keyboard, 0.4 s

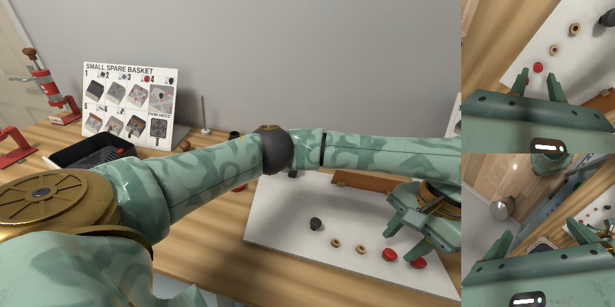R 339 100 -101, 0 100 0, -62 0 78, 110. L 340 381 202, -1 100 -1, -21 1 98, 38. Base. Head 52 37. Camera 449, 0 61 80, 100 0 0

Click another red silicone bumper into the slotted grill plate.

L> f17
